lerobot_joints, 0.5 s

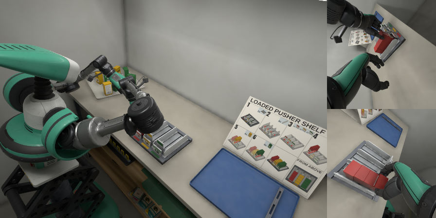R joints 146 50 -122 127 99 -102 161, 413 -220 123, 12 15 -98, -4 -99 -16, 39, tips 15 20 124, 23 74 125, 6 74 125, -10 43 56, -22 42 51. L joints 73 28 -43 118 70 -87 -24, 464 -10 163, 40 0 -92, 0 100 0, 51, tips 15 -14 125, 24 -79 126, 6 -80 126, -10 -40 66, -22 -39 59. Torso joints 189. Base. Camera -118 -769 772, 63 50 -60, 65 -75 6
{"right_j1.pos": 145.9, "right_j2.pos": 50.3, "right_j3.pos": -122.5, "right_j4.pos": 126.8, "right_j5.pos": 99.3, "right_j6.pos": -102.1, "right_j7.pos": 161.1, "right_grip.pos": 41, "right_thumb_x.pos": 14.6, "right_thumb_y.pos": 19.8, "right_thumb_z.pos": 124.2, "right_index_x.pos": 23.2, "right_index_y.pos": 74.3, "right_index_z.pos": 125.5, "right_middle_x.pos": 5.7, "right_middle_y.pos": 74.2, "right_middle_z.pos": 125.0, "right_ring_x.pos": -10.0, "right_ring_y.pos": 43.0, "right_ring_z.pos": 55.5, "right_little_x.pos": -21.8, "right_little_y.pos": 41.8, "right_little_z.pos": 50.6, "left_j1.pos": 73.1, "left_j2.pos": 27.7, "left_j3.pos": -43.2, "left_j4.pos": 118.3, "left_j5.pos": 70.1, "left_j6.pos": -87.2, "left_j7.pos": -24.4, "left_grip.pos": 53, "left_thumb_x.pos": 15.0, "left_thumb_y.pos": -13.9, "left_thumb_z.pos": 124.5, "left_index_x.pos": 24.0, "left_index_y.pos": -79.1, "left_index_z.pos": 125.5, "left_middle_x.pos": 6.1, "left_middle_y.pos": -79.8, "left_middle_z.pos": 125.8, "left_ring_x.pos": -10.1, "left_ring_y.pos": -40.4, "left_ring_z.pos": 65.7, "left_little_x.pos": -21.6, "left_little_y.pos": -38.9, "left_little_z.pos": 59.4, "t1.pos": 189.0, "forward.pos": 0.0, "left.pos": 0.0, "turn_left.pos": 0.0}

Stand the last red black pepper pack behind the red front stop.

{"right_j1.pos": 143.0, "right_j2.pos": 50.3, "right_j3.pos": -123.6, "right_j4.pos": 127.0, "right_j5.pos": 98.6, "right_j6.pos": -100.8, "right_j7.pos": 161.3, "right_grip.pos": 25, "right_thumb_x.pos": 18.7, "right_thumb_y.pos": 60.5, "right_thumb_z.pos": 108.6, "right_index_x.pos": 21.1, "right_index_y.pos": 52.0, "right_index_z.pos": 119.4, "right_middle_x.pos": 5.4, "right_middle_y.pos": 52.8, "right_middle_z.pos": 117.3, "right_ring_x.pos": -10.1, "right_ring_y.pos": 43.3, "right_ring_z.pos": 55.2, "right_little_x.pos": -21.0, "right_little_y.pos": 40.9, "right_little_z.pos": 51.2, "left_j1.pos": 73.1, "left_j2.pos": 27.6, "left_j3.pos": -43.3, "left_j4.pos": 118.2, "left_j5.pos": 70.1, "left_j6.pos": -87.1, "left_j7.pos": -24.4, "left_grip.pos": 52, "left_thumb_x.pos": 15.3, "left_thumb_y.pos": -13.7, "left_thumb_z.pos": 124.5, "left_index_x.pos": 24.1, "left_index_y.pos": -78.9, "left_index_z.pos": 125.5, "left_middle_x.pos": 6.1, "left_middle_y.pos": -80.6, "left_middle_z.pos": 125.8, "left_ring_x.pos": -10.1, "left_ring_y.pos": -40.4, "left_ring_z.pos": 65.1, "left_little_x.pos": -21.4, "left_little_y.pos": -38.8, "left_little_z.pos": 59.4, "t1.pos": 188.9, "forward.pos": 0.0, "left.pos": -0.1, "turn_left.pos": 0.0}
